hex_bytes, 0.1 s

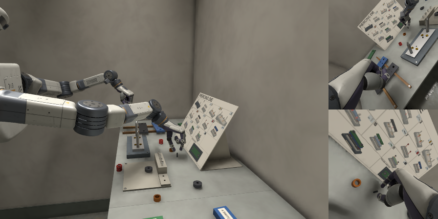R 62 383 891, 10 98 -17, 98 -7 18, 8, tips 15 30 125, 15 63 126, 7 43 74, -10 40 66, -21 40 59. L -232 265 1252, 0 100 0, -98 0 18, 0, tips 35 -65 102, 21 -42 64, 6 -41 64, -10 -38 59, -22 -38 55. Base. Camera 1209, 0 22 98, 100 0 0

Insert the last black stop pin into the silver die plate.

80A7FC832800800800EA2800800800800800800800800800800800800800800800800800800800800800FFF800800800800800800800800800800800800800800800800800800
